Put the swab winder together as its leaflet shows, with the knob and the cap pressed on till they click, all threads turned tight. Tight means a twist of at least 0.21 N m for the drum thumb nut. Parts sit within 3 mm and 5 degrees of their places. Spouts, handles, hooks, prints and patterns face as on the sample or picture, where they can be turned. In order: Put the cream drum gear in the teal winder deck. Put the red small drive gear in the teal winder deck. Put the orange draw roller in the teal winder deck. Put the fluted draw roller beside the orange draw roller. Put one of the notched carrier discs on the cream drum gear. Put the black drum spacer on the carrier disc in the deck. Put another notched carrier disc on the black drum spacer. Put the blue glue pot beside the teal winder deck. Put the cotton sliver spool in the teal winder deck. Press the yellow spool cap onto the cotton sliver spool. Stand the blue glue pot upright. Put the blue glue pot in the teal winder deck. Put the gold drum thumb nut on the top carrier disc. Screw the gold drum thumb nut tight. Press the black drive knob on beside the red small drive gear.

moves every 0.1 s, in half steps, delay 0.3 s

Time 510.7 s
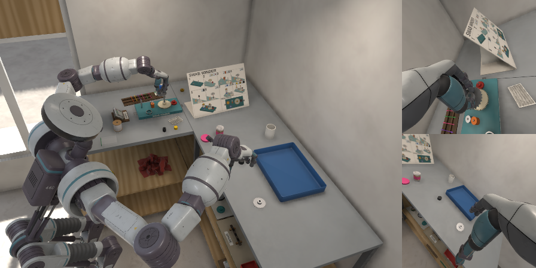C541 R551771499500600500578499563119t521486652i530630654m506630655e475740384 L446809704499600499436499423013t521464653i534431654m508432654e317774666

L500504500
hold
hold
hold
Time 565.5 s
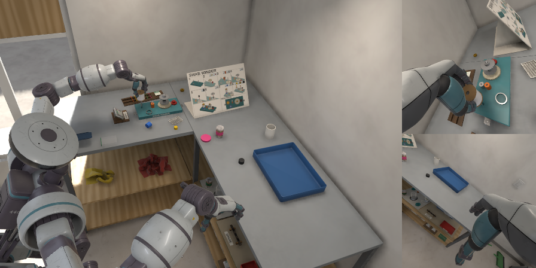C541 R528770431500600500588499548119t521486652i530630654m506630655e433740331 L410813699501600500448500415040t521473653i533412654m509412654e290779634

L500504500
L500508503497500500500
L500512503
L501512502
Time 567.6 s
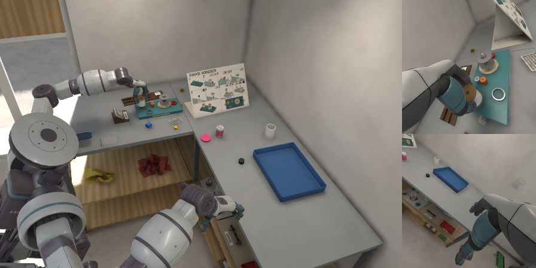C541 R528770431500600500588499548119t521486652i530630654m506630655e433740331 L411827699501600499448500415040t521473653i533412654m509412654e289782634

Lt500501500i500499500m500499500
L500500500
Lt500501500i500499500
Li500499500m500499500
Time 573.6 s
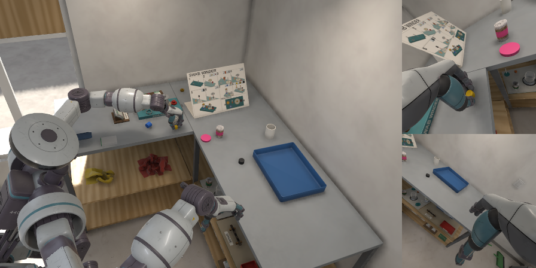C541 R528770431500600500588499548119t521486652i530630654m506630655e433740331 L470843655500600500426500433015t522460653i534424655m509425655e335787637

L425454557500494500500i499505499e435480504
L419462559500492500500m499505498
L421466558500492500500t501491498
L419466559500492500500t501490498
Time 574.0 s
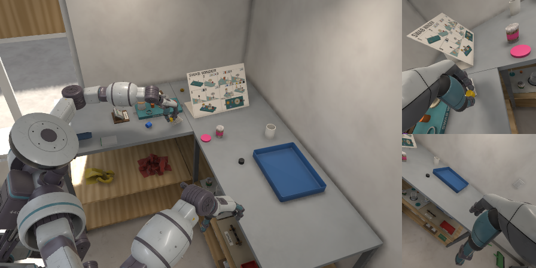C541 R528770431500600501588499548119t521486652i530630654m506630655e433740331 L460833662500600500429500430015t522460653i534424654m509425655e327783638

L419466562500494500500i499506498
L418470560500494500500
L416472562500492500500e437488493
L416476562500492500500t501489497
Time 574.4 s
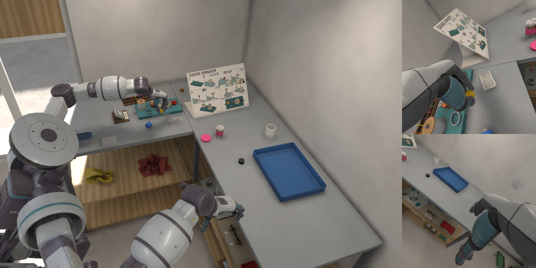C541 R528770431500600501588499548119t521486652i530630654m506630655e433740331 L444826675500600500433500426015t522460653i534424655m509425655e313782638

L417480563500492500500
L421486561501492502500
L426492554500494500500
L440504543500494500500
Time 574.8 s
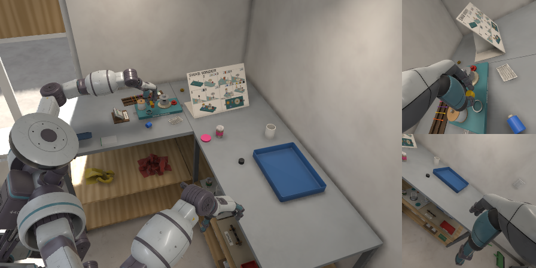C541 R528770431500600501588499548119t521486652i530630654m506630655e433740331 L426820687501600500436501423015t522460653i533424655m509425654e300780636

L457514533
L479512516
L492504506
hold
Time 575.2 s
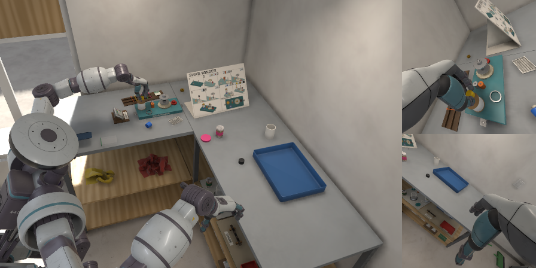C541 R528770431500600501588499548119t521486652i530630654m506630655e433740331 L412820697501600500440501420015t522460653i534424655m509425654e290780634

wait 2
L500502500
L500506500
L500508500500498500500
L500510500
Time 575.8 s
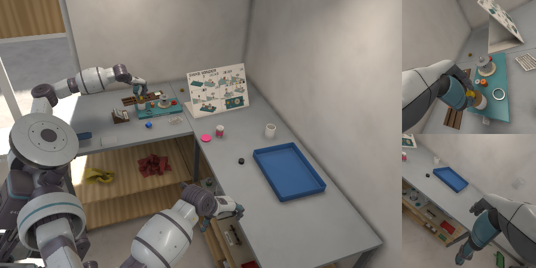C541 R528770431500600500588499548119t521486652i530630654m506630655e433740331 L410820699501600501440501420015t522460653i534424655m509425654e288781634

L500512500
L500512500
L500512500
L500512500
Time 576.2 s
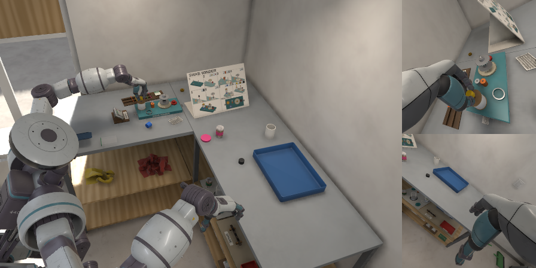C541 R528770431500600500588499548119t521486652i530630654m506630655e433740331 L410822699501600501441501419015t522460653i534424655m509425654e288781634

L499512498t500489497
hold
hold
hold
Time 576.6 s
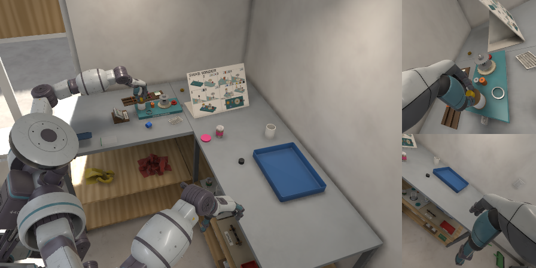C541 R528770431500600500588499548119t521486652i530630654m506630655e433740331 L410824699501600501441501419015t522460653i534424655m509425654e288781634

Lt501485496i499508498m500507497
Lt502474490i498514495m500512494
L500504500t504463484i497519493m499517492
L501508502m499517492
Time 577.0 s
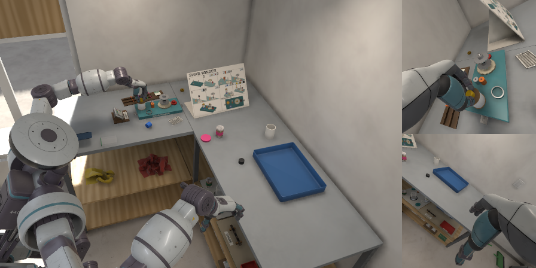C541 R528770431500600500588499548119t521486652i530630654m506630655e433740331 L410825699501600501441501419015t521460653i534424655m509425654e288781634

L501512502t505464484i496520492m499518491
L501516502
L501520502
L500524500
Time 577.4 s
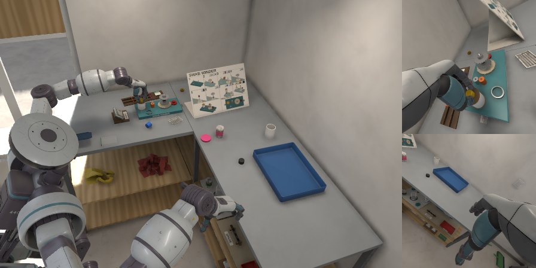C541 R528770430500600501588499548119t521486652i530630654m506630655e433740331 L410825699501600501441501419012t521458653i534425654m509426654e288781634

L500530500
L501534502
L501538502
L501542502
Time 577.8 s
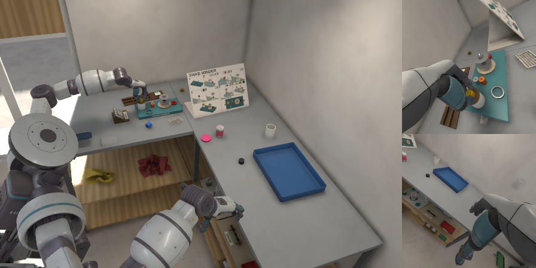C541 R528770430501600501588499548119t521486652i530630654m506630655e433740331 L410826699501600501441502419012t521458652i534425654m510426654e288782634

L503546500
L503550500
L501554502
L501556502
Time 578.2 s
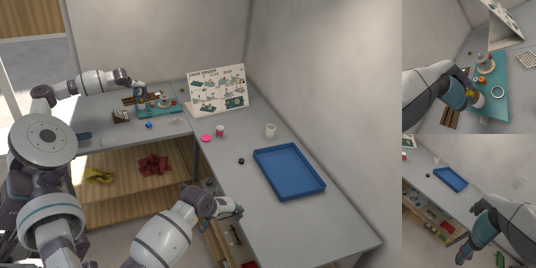C541 R528770430501600501588499548119t521486652i530630654m506630655e433740331 L410826699502600502441503419012t521458652i534425654m510426653e287782634

L504508505498500501500
L504508505497500502500
hold
hold
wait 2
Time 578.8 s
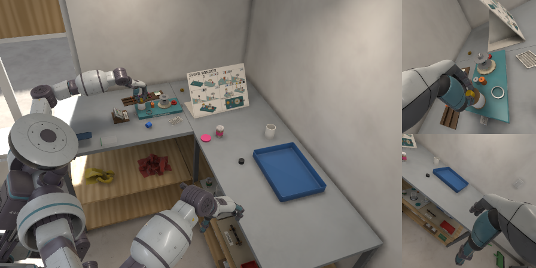C541 R528771431500600501588499548119t521486652i530630654m506630655e433740331 L410826699502600501441502419013t521459653i533426654m510427653e287782634

L502506499498502501500
L502500499
R501502502 L502500499498500501500
hold
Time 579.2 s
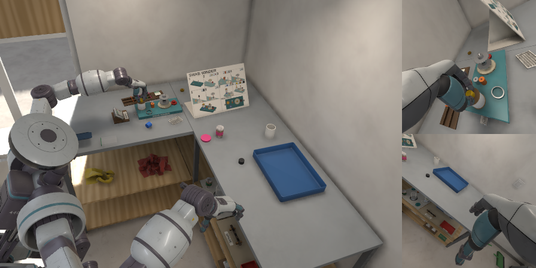C541 R528770430501600501588499548119t521486652i530630654m506630655e433740331 L410826699501600501441502419013t521459652i534426654m510426654e288782634

L502500499
hold
hold
L502498499
L502496499
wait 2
Lt502480494i498510497m499509496
Lt500501500i500501500m500501500
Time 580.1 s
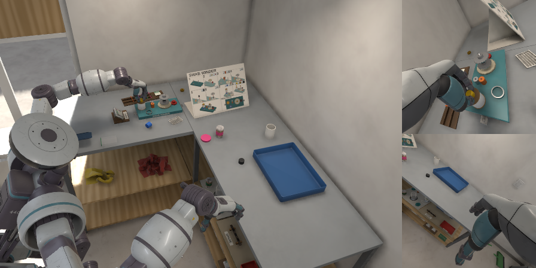C541 R528770431500600500588499548119t521486652i530630654m506630655e433740331 L410826699501600501441501419013t521459653i534426654m510426654e288782634

Li500499500m500499500
hold
Lt500500499i500499499m500499499
Li500499500
Lt500503500i500496500m500496500
hold
L500490500i500498500m500497500
L500472500t501501500
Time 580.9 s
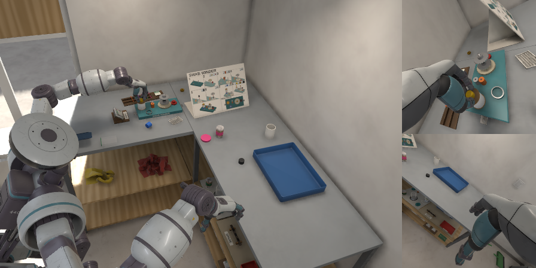C541 R528770431500600500588499548119t521486652i530630654m506630655e433740331 L411825699501600500441501419019t520462652i534423654m510423654e288782634

L500456500
L500450500
L500460500i500499500
hold
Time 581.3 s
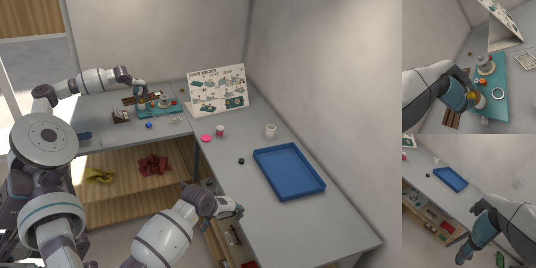C541 R528771431500600500588499548119t521486652i530630654m506630655e433740331 L411822699501600500441501420024t521464653i534420654m510420654e288782634

L498496501
hold
hold
hold
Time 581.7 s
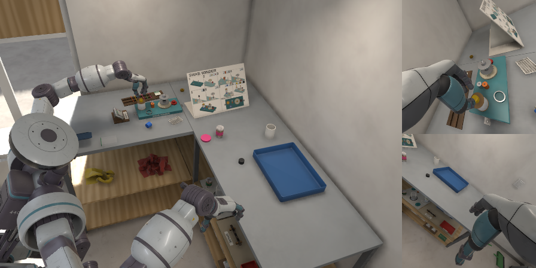C541 R528771431500600500588499548119t521486652i530630654m506630655e433740331 L411815698501600500441501419025t521464653i534420654m510420654e289781634

Lt500500501
Lt500505502i499493502m499504498
Lt500520503i497477503m498518483
Lt500535501i493463501m498527460
Lt501539498i491464498m499521452
Lt500531496i491474495m501508463
